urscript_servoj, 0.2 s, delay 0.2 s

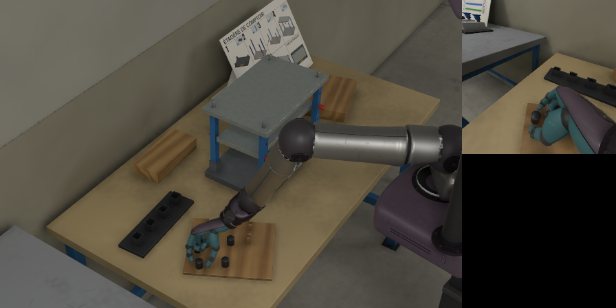R joints -43 86 -23 77 138 42 -95, 542 363 32, -19 46 -87, 92 39 0, 21, tips 15 22 124, 15 72 125, 6 44 74, -10 40 66, -21 39 60. Torso joints 832. Base. Camera -488 1313 1564, 53 -56 -63, -72 -69 0
servoj([-0.7472, 1.4982, -0.3991, 1.3404, 2.4108, 0.7266, -1.6585])
rq_move(199)
set_thumb([0.015, 0.022, 0.124])
set_index([0.015, 0.072, 0.125])
set_middle([0.006, 0.044, 0.074])
set_ring([-0.010, 0.040, 0.066])
set_little([-0.021, 0.039, 0.060])
set_torso([0.832])
set_base([0.000, 0.000, 0.0000])

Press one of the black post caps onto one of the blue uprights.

rq_move(218)
set_thumb([0.015, 0.027, 0.124])
set_index([0.015, 0.068, 0.125])
set_little([-0.021, 0.040, 0.059])
